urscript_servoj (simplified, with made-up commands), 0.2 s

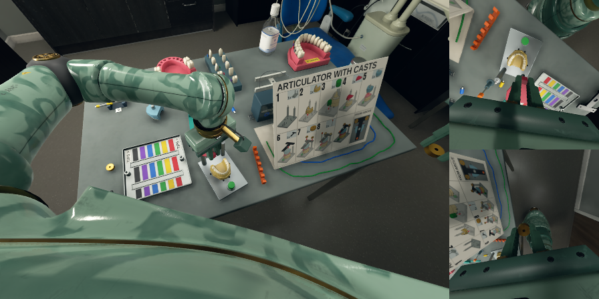R joints 106 71 -91 123 -121 120 -118, 364 -316 310, 0 0 -100, -77 -64 0, 23. L joints 73 35 -86 126 109 -115 2, 326 109 156, 0 1 -100, -81 59 1, 12. Torso joints 433. Base. Head 15 60. Camera 102 17 593, 48 13 -87, 26 -97 0
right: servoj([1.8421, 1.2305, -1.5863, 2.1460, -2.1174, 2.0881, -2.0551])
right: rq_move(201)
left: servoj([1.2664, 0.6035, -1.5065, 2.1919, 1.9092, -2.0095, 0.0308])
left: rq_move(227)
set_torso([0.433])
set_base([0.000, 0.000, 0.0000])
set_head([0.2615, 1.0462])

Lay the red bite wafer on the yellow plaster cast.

right: servoj([1.8420, 1.2301, -1.5856, 2.1462, -2.1165, 2.0878, -2.0543])
right: rq_move(219)
left: servoj([1.2124, 0.4725, -1.5450, 2.1238, 1.8389, -2.0043, -0.0221])
left: rq_move(232)
set_head([0.2610, 1.0449])
